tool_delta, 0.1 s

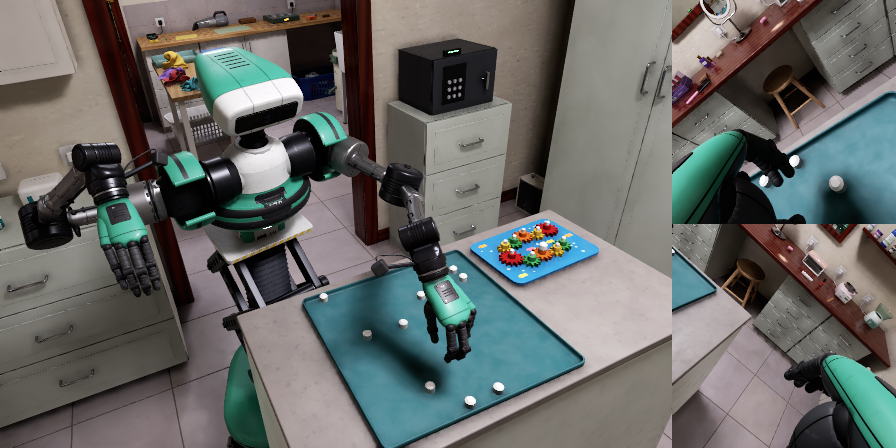R -393 517 722, -1 100 0, 50 0 -87, 96, tips 15 -12 123, 21 106 124, 4 106 125, -13 107 122, -28 104 102. L 155 702 669, 0 100 0, -46 0 89, 36, tips 15 -21 124, 24 -73 125, 6 -72 126, -10 -40 66, -21 -39 59. Base. Camera 1665, -4 52 85, 100 7 0

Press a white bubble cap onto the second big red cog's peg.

R500500500 L531488527501500502501t500500500m500500500r500500500l500500500 B500500500
